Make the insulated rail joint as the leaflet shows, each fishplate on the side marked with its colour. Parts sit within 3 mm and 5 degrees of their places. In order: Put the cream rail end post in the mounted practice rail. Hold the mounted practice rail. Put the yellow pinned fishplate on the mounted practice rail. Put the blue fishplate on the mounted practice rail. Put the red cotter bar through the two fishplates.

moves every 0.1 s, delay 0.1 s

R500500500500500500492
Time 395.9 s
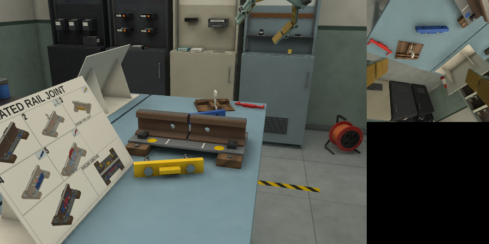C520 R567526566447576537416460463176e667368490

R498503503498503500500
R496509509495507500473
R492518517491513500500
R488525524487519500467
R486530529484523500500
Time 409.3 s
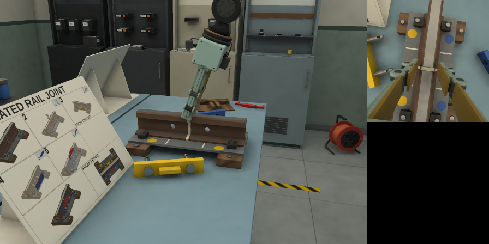C520 R506584510469595509526500596050e598407485

R500493500
R499483498499501501515
R497471489497505503500
R495467479494511504535
R493478471493515503500
R491493468492517502540
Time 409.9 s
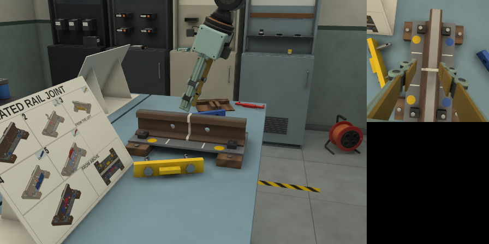C520 R505573506466594507534505594062e604401482

R490506465492518502529
R491511466493518501531
R492514467494517500500
R492515470495516500519
R493514472496515499500
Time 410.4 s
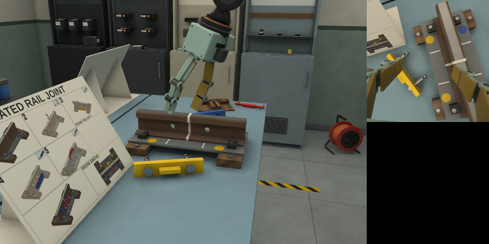C520 R500574490466594507560517578121e600402471

R493513473497515498520
R493515472498515497500
R493515470499517496500
R492517468500519495515
R491522465502521494500
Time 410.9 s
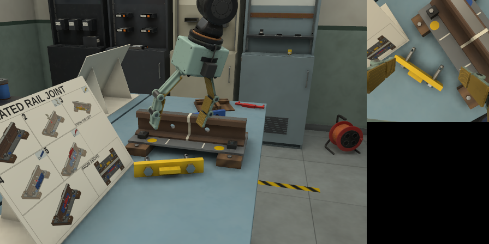C520 R497582474472596511582517555150e592409460

R491524465504521493509
R492525470506518493500
R494523477506513494500
R496517485504508496500
R498510492502505498500
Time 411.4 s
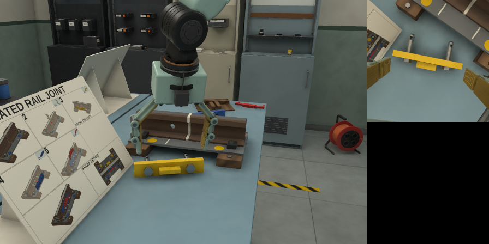C520 R492595456493597525598502520168e578427443

R500505497
hold
hold
hold
hold
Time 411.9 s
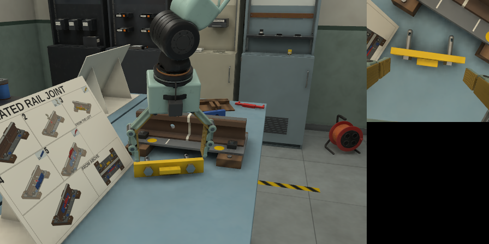C520 R491598454496596527599500515168e575431440

hold
R499500500
hold
hold
R500507501
R499516502
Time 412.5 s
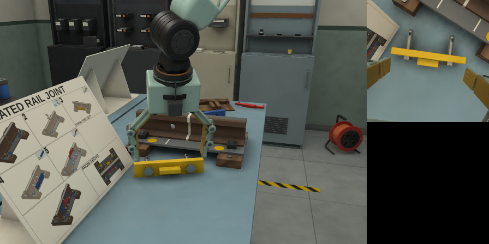C520 R491598454496596527599500515168e575431440

R499525503501500500500
R499527503
R499523503
R499517503
R499510503
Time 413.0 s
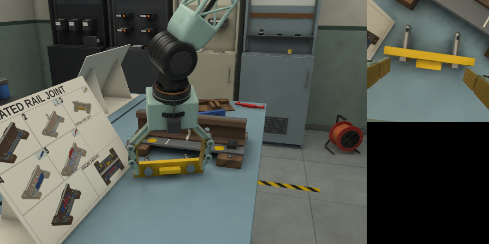C520 R491609455496596527599499515168e570439440

R500506503
hold
hold
hold
R500500500500500500464
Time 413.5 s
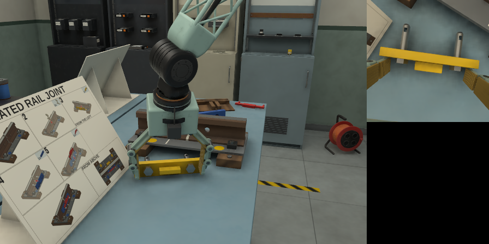C520 R491612456496596527599500515168e569440441

hold
hold
hold
hold
R499501501
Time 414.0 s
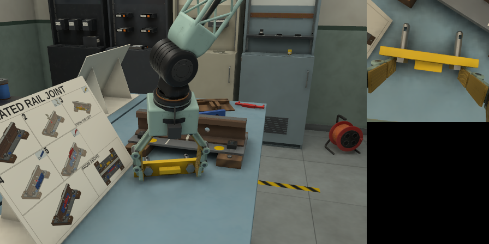C520 R491612456496596527599500515147e569440441

hold
hold
R500490501
R500479500
R499472500
R499470499
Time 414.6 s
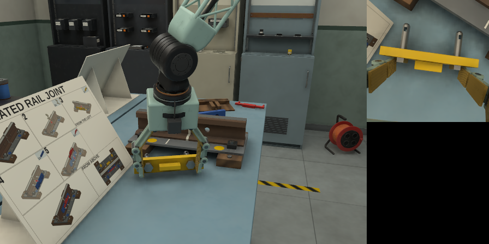C520 R491610456496596526599500515146e571438441

R500482500
R500491499
hold
hold
hold
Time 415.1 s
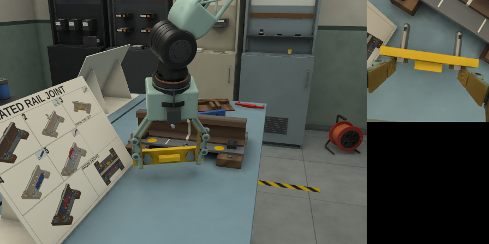C520 R490603456496596526599500515146e573434442

hold
R502494507502504501500
R505492517503509501500
R508489528502514500500
R509487536502519500500
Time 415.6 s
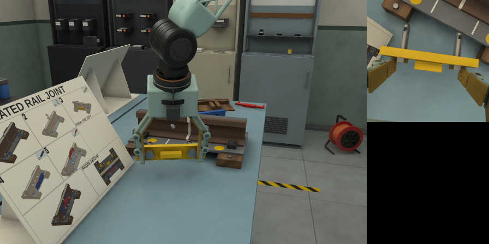C520 R491602459497596528600500508146e573434443

R510487539502521500500
R510489537502519500500
R509495532502511501500
R507500525502505500500
R506502518
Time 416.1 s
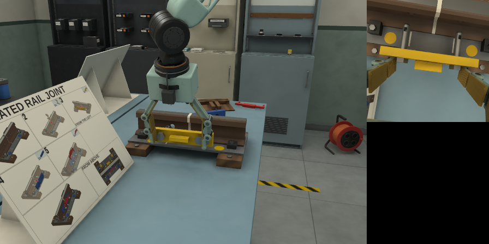C520 R497598480506596527597501475146e574432455

R504501512
R503500507
R501498503
R500497501
R500496500
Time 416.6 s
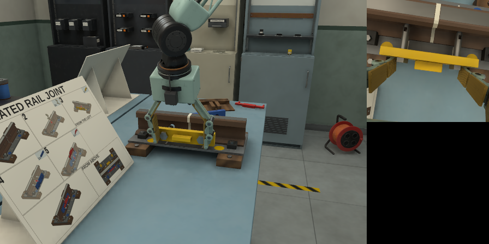C520 R498600485507596528597500474146e573433459

hold
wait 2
R501496501
R502497503502500499500
R503497505
R502497505
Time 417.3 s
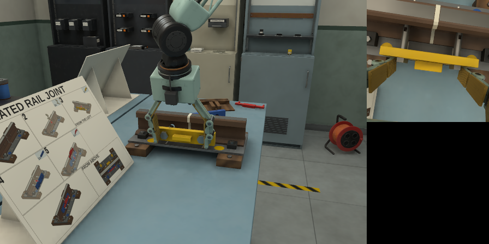C520 R499600486507596529597500474146e573433459

R502496505
R501496505
R501496505
R501496504
R502496504
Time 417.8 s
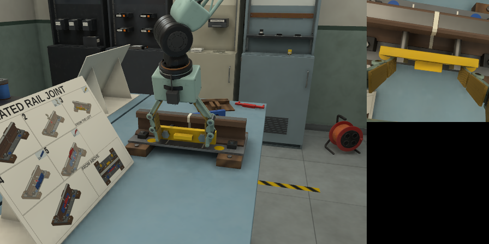C520 R499600489508595529597500474146e573433461

R502496504502500500500
R501496505
R501496505
R502496505
R502496505
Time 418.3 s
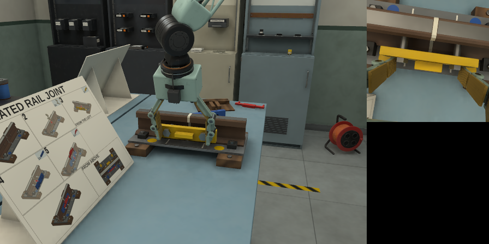C520 R500600492508595529597500474146e574433463

R502496505
R502497505
R502497505
R502496505
R502496504
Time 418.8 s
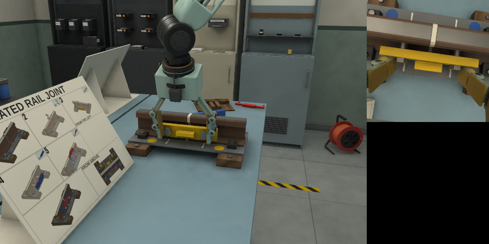C520 R501600495507595529597500474146e574432465

R501496504
R501496504
R502496505
R502497505
R502497505
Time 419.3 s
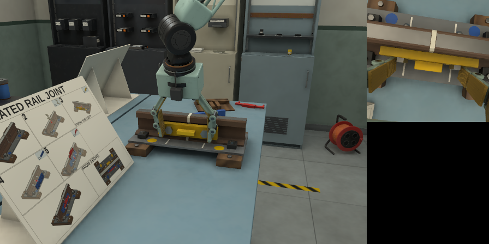C520 R502600498508595529597500474146e574432466

R501496505
R501496505
R501496505
R501496504
R501496502
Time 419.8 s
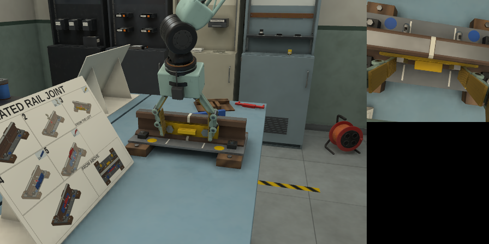C520 R503600501508595529597500474146e575432468

hold
hold
R500496500
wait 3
R501500501500500500513
hold
hold
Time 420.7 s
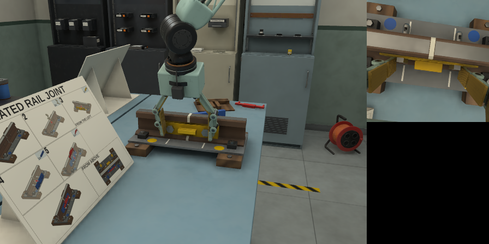C520 R503600501508596528597500474147e575432469

hold
R500500500
hold
hold
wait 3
R500501499
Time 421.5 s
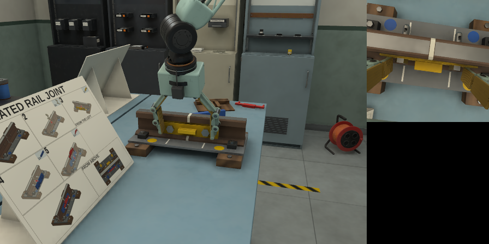C520 R503600501508595529597500474159e575432468

hold
hold
hold
R500490497
R499478494
R499463495499499502500
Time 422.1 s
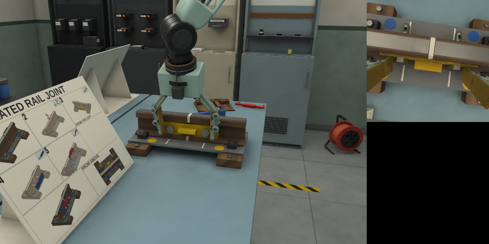C520 R503599500508595529597500474159e575431468

R499456501499497505503
R502453517497494509500
R505458533496491512504
R508477549495488513500
R510497555495486512500
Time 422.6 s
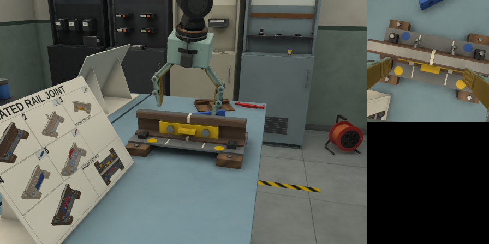C520 R503577506493596527598512483164e591411472

R509512553496487509500
R509516546497490507503
R507516540498491505500
R506516537498492503500
R507514534498493501500
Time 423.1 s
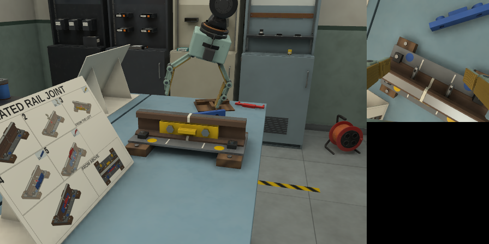C520 R508581532473595516596527503167e600408494

R507514534498493499500
R507516538497492497503
R508520545496490494500
R510522552495488491500
R510521554493488488500
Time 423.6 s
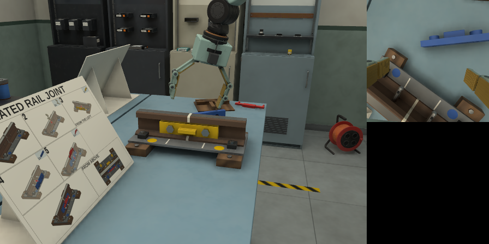C520 R512590553475597507596523517170e599417513

R510519551493489487500
R508514543494491487500
R506508532495493488500
R504504521496495491500
R503503513498497494500
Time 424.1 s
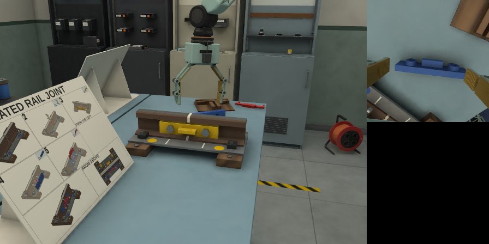C520 R516598578499600490594504535170e594440534

hold
hold
hold
hold
R500508499
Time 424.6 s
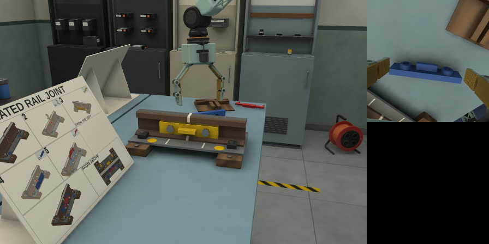C520 R517599581504599488593500537170e592445537

R500516498
R500525497
R501527496501500500500
R501523496
R501517496
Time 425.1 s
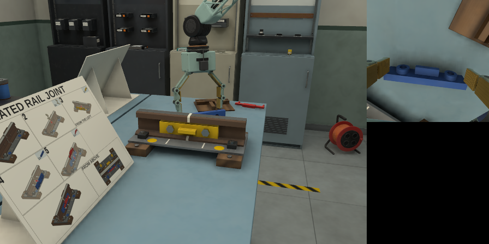C520 R517608580505599489593500537170e589450537

R501510498
R501506498
hold
hold
R500500500
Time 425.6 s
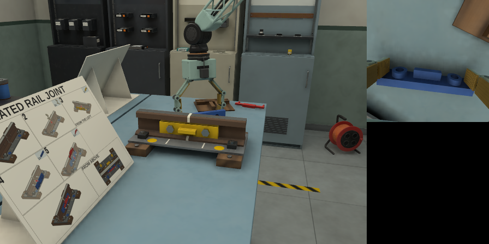C520 R518614578505599489593500537170e588452537

R500500500500500500466
hold
hold
hold
hold
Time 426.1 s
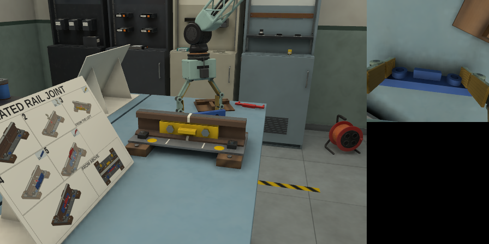C520 R518614578505599489593500537151e588452537

hold
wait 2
R500489500
R500478500
R500472500
R500474500
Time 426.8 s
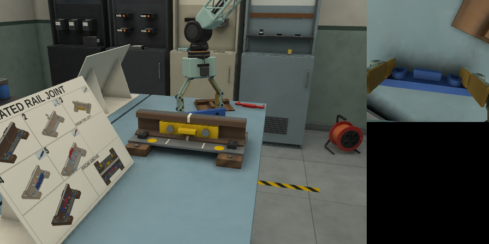C520 R518612578504599490593500537150e589449536

R500484500
hold
hold
hold
hold
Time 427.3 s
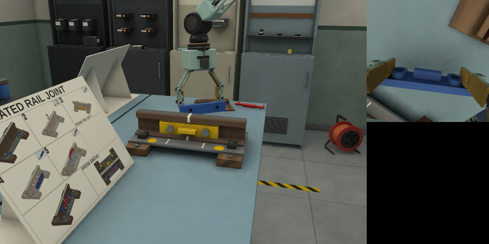C520 R518604578505599490593500537150e590446535

hold
R499495493497503499500
R498493483495508498500
R496492470494513498500
R495490460494517499500
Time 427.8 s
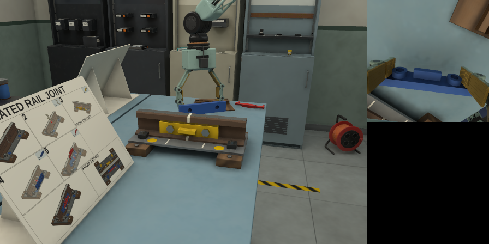C520 R517603575505599486595500531150e590446535

R494488450496520499500
R493486445498523499500
R493486445500523498500
R494488451502520498500
R494492460503515498500
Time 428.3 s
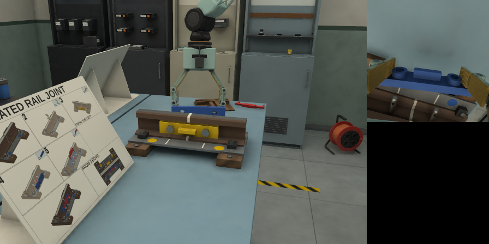C520 R514599549498599483600500491150e590434521

R496497469503510498500
R497503480501505499500
R498507489
R499506495
R499502498
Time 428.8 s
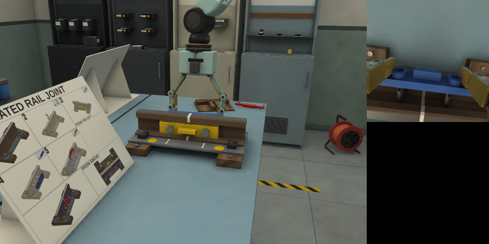C520 R512600534498599490597499474150e587430510

hold
hold
R501497500
hold
R500497499
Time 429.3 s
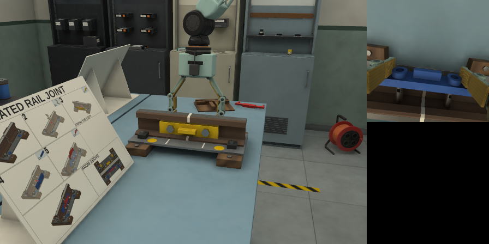C520 R511601533498599489597499474150e586431510

R500496497
R500496496499500501500
R499497495
R499497495
R498497495
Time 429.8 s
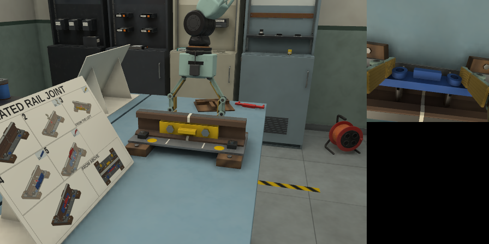C520 R511601532497599489597500474150e586430509

R499496495
R499496495
R499497495
R498497495
R498497495
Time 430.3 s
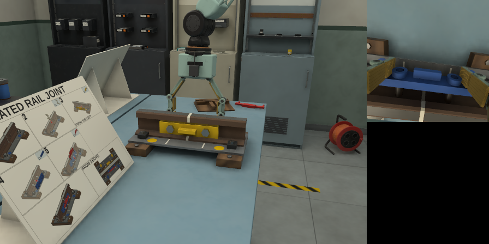C520 R510601529497599489597500474150e586430507

R499496495
R499496494
R499497494
R499497495
R499497495
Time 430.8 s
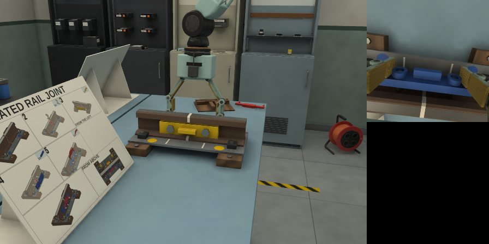C520 R510601526497599489597500474150e585430506

R499496495
R499497495
R499497495
R499497495
R499497495
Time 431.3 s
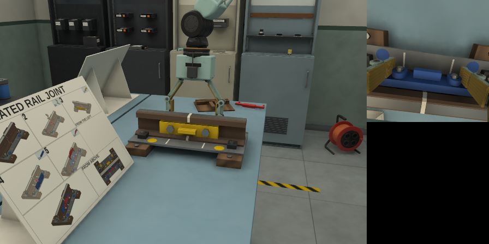C520 R509601523497599489597500474150e585430504

R499496495
R498497495
R498497494
R499497495
R500496497
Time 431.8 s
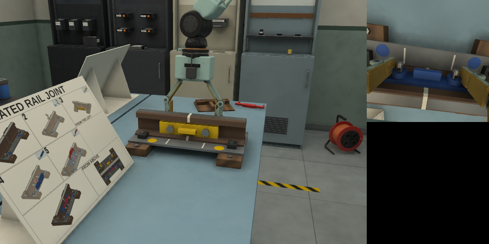C520 R508601521497599489597500474150e584429502

hold
hold
R500497500
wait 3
R500497500
hold
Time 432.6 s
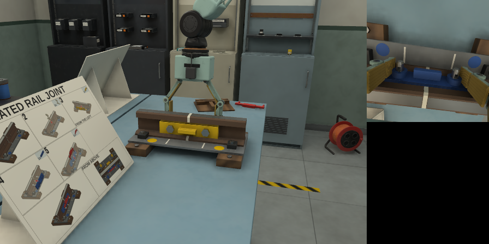C520 R508601520497599489597500474150e584429502

hold
hold
R500500500500500500513
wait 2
R501500500
hold
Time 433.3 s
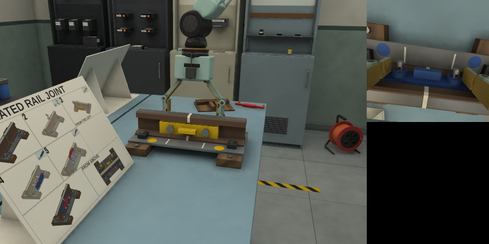C520 R508601520497599489597500474164e584429502

hold
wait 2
R501489503
R503478508500500501500
R511473521502501504500
R519478533505502507497
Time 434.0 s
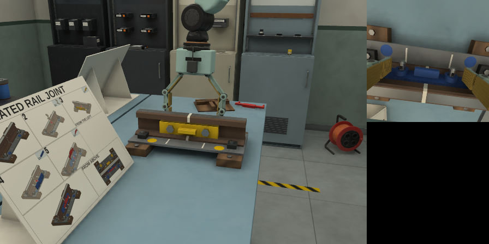C520 R508597522497599489597501474164e587426502

R528486544508503509497
R533495550509504510500
R536500553510505509500
R537500554510505506500
R536498553510505504500
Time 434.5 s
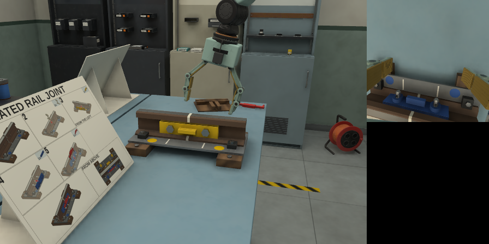C520 R525590548478597505592522469161e602413511

R535500552509504502497
R532499544508504500500
R527500538508504499500
R522500533507504498500
R520499530506503496500
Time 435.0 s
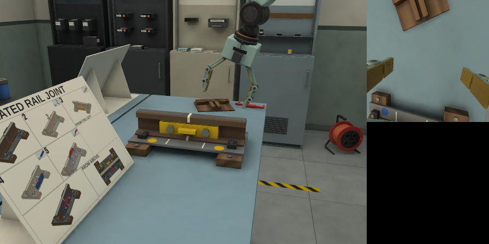C520 R542590572475595519589530466158e613409521

R519499530506503495500
R522499535506504494497
R527499542507505492500
R532499547509506489500
R534499552511507487500
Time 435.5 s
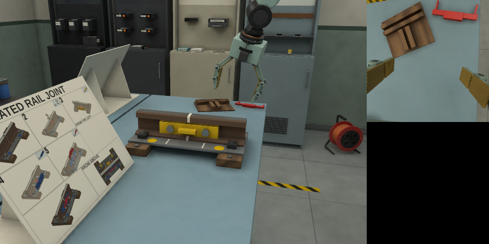C520 R554590588483595528590526464154e617409527

R535501554512507485500
R535504554512507483500
R530509547512507482500
R524512537512507482500
R517512526510505485500
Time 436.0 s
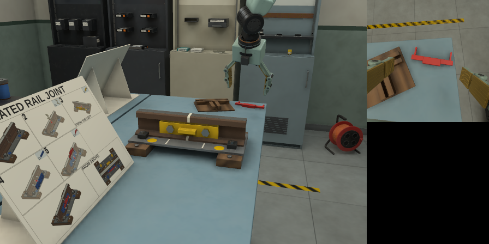C520 R574592617514589544590507456155e614418537

R511509517508504489500
R507505509506502494500
hold
hold
hold
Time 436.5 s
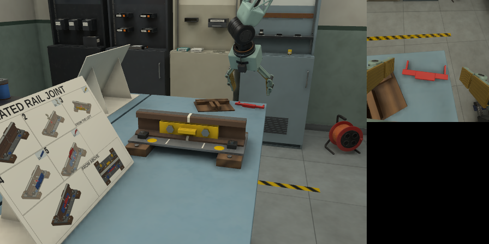C520 R578596624527583550588500453155e607428540

R500500500501500499500
hold
R499503501
R500511503
R501520504
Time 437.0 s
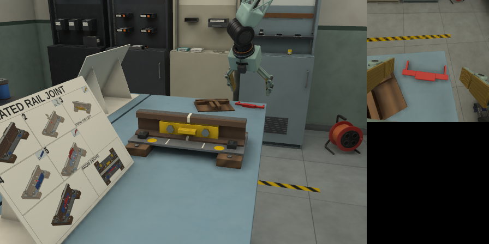C520 R578596624527582550588500453155e606429540

R502527505
R502528505
R501522504
R501514502
R500508500
